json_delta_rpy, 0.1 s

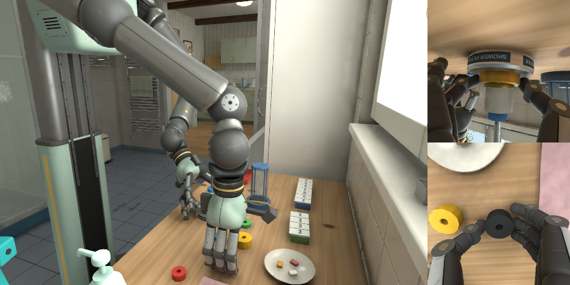R 625 -264 19, 0 0 -100, 0 -100 0, 35, tips 0 -26 145, 23 25 146, 0 27 147, -23 25 146. L 512 -87 35, 70 -34 -62, 43 90 0, 52, tips 0 37 144, 23 -78 145, 0 -33 146, -23 -78 145. Base. Camera 773 -702 385, -36 90 -25, 93 38 0

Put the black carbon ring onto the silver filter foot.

{"right": {"position": {"x": 0.3, "y": -0.2, "z": 1.4}, "grip": 0.14}, "left": {"grip": 0.30}}
